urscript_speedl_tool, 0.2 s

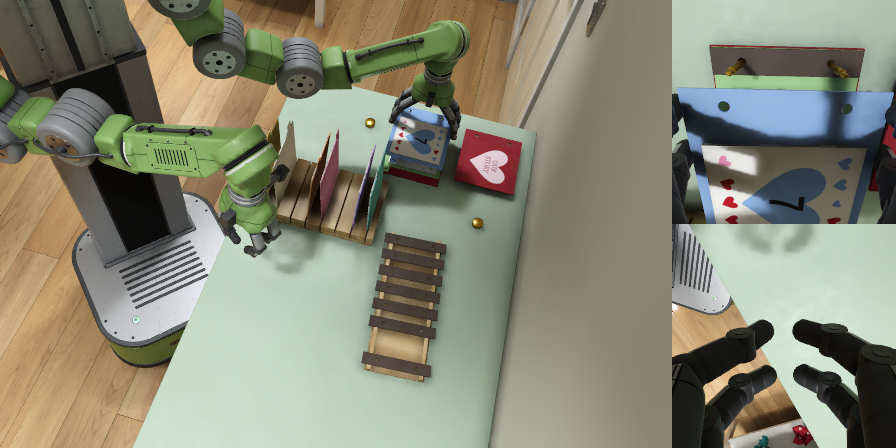R -100 992 570, -4 100 4, 77 6 -64, 12, tips 19 -14 147, 18 14 147, -18 14 146, -18 -14 146. L 274 1153 991, -1 100 1, 96 1 -28, 126, tips 19 75 145, 18 -74 146, -18 -73 146, -18 75 146. Base. Camera 1219, 5 85 52, 100 -6 0

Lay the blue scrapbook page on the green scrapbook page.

speedl(in_tool([0.000, 0.000, 0.000, 0.00, 0.00, 0.00]), a=5) # right
rq_move(231) # right
set_thumb([0.000, 0.000, 0.000]) # right
set_index([0.000, 0.000, 0.000]) # right
set_middle([0.000, 0.000, 0.000]) # right
set_ring([0.000, 0.000, 0.000]) # right
speedl(in_tool([0.016, -0.001, 0.001, -0.03, 0.00, -0.02]), a=5) # left
rq_move(17) # left
set_thumb([0.000, 0.000, 0.000]) # left
set_index([0.000, 0.000, 0.000]) # left
set_middle([0.000, 0.000, 0.000]) # left
set_ring([0.000, 0.000, 0.000]) # left
set_base([0.000, 0.000, 0.00])
